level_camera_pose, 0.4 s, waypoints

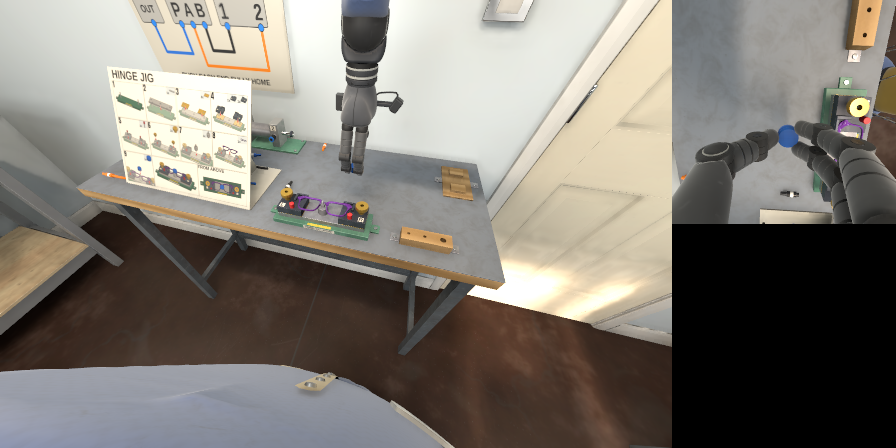R 49 318 492, 1 100 1, -28 1 -96, 18, tips 0 -18 177, 15 23 178, -15 21 178. Base. Camera 426, 0 75 66, 100 0 0
R512579373501600501472501404018t500500500i500500500m500500500 B500500500

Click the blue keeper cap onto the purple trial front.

R497580356501600500470500405003t500506498i500496499m500495498
